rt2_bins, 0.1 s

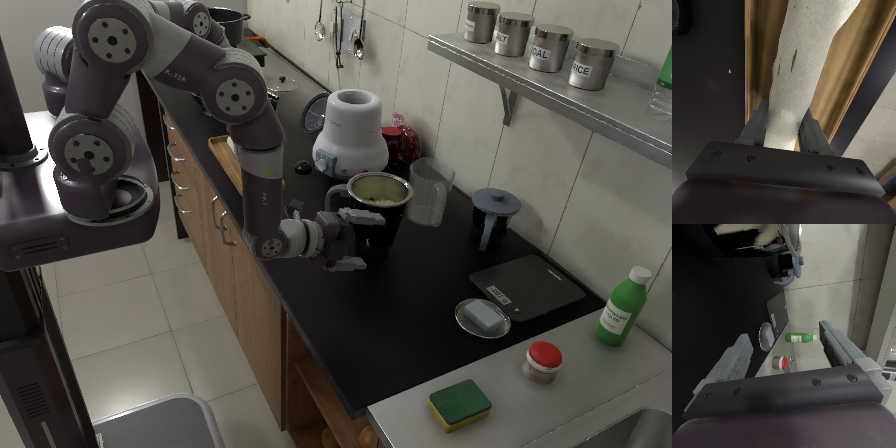R 504 -249 182, 95 -1 -31, 31 0 95, 94. L 489 450 35, 7 0 -100, -100 1 -7, 42. Base. Camera 44 -943 789, 40 72 -57, 89 -45 6

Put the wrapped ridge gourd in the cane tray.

0 128 128 128 128 128 128 0 125 128 125 128 132 128 156 128 128 128
